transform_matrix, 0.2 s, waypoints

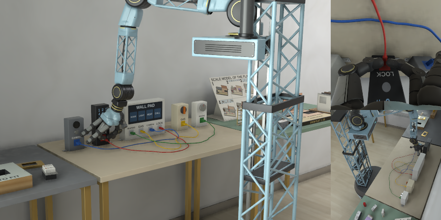R 709 217 40, 42 5 -91, 13 99 11, 5, tips 0 -18 157, 30 126 155, 0 11 161, -30 127 155. Base. Camera -912 1798 638, 60 -77 -20, -79 -62 1
matrix: -0.899 0.131 0.417 0.709 0.166 0.985 0.048 0.217 -0.405 0.112 -0.908 0.040; gripper: 0.005; thumb: 0.000 -0.018 0.157; index: 0.030 0.126 0.155; middle: 0.000 0.011 0.161; ring: -0.030 0.127 0.155
base: 0.000 0.000 0.000

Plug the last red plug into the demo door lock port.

matrix: -0.899 0.132 0.418 0.710 0.167 0.985 0.047 0.217 -0.406 0.112 -0.907 0.039; gripper: 0.007; index: 0.030 0.127 0.155; middle: 0.000 0.012 0.161
